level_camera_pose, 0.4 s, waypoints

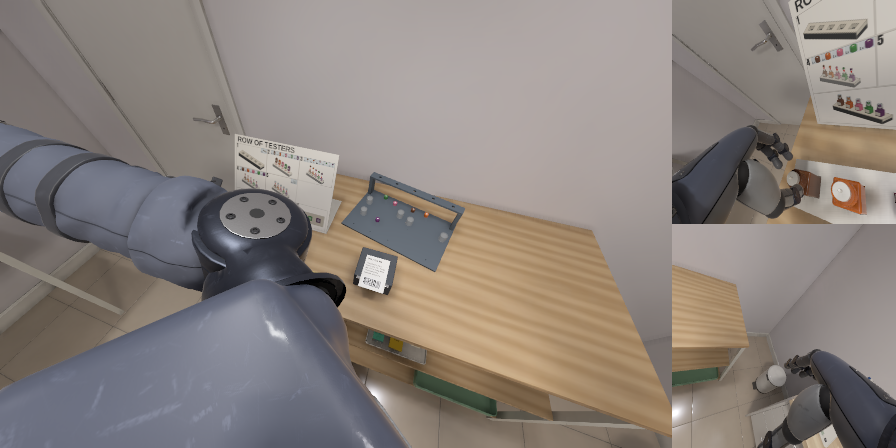R 469 200 -326, 0 100 0, 89 0 46, 96, tips 15 -12 123, 21 106 124, 4 106 125, -13 107 122, -28 104 102. L -439 579 517, 0 100 0, 46 0 -89, 33, tips 20 -22 124, 26 -72 126, 4 -69 125, -10 -42 57, -22 -41 51. Base. Head 63 51. Camera 726, 0 77 63, 100 0 0
R617550168500600500589500546096t500500500i500500500m500500500r500500500l500500500 L390645379500600500546500411033t500500500i500500500m500500500r500500500l500500500 B500500500 E500500

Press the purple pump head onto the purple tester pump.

L411639379500600500543500410037t496501500i498498499m502496500r500502508l501502507 E499500
